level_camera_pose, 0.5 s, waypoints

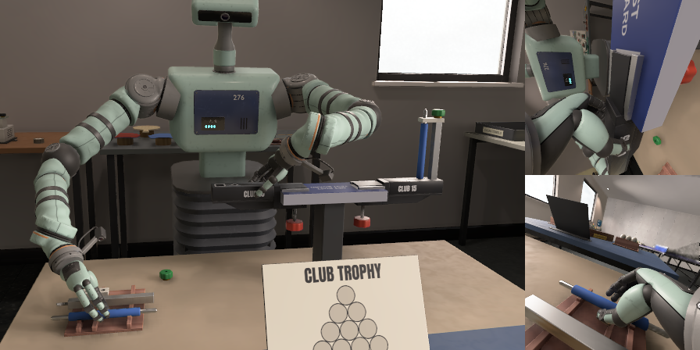R -295 468 878, 57 82 -9, 20 -24 -95, 25, tips 13 21 105, 17 59 106, 3 58 105. L -8 278 1085, -65 75 -12, 18 0 -98, 34, tips 12 -12 104, 17 -59 105, 2 -59 105. Base. Camera 498, 0 22 98, 100 -2 0
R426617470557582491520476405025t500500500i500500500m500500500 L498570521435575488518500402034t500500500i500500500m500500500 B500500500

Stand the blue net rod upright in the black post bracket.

R426617469557582491519477404007t499508500i500488500m500490500 L498569521435575487520500402019t502465489i500521493m501511496
